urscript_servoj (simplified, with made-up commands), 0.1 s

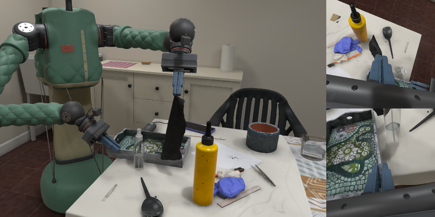R joints 54 32 -59 90 -120 43 -1, 949 -37 40, 55 61 -57, 74 -67 0, 7. L joints 91 21 -78 54 85 -66 -4, 1131 101 288, 46 -33 -83, -59 -81 -1, 2. Torso joints 587. Camera 1850 -342 514, -83 46 -32, 47 88 3
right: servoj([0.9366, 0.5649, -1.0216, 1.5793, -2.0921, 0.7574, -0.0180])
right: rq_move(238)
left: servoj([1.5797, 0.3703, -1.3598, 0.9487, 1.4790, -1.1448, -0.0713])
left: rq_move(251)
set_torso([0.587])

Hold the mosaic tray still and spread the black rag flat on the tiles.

right: servoj([0.9388, 0.5655, -1.0235, 1.5782, -2.0824, 0.7588, -0.0289])
right: rq_move(245)
left: servoj([1.5719, 0.4560, -1.3368, 1.0663, 1.4941, -1.1734, -0.0739])
left: rq_move(253)
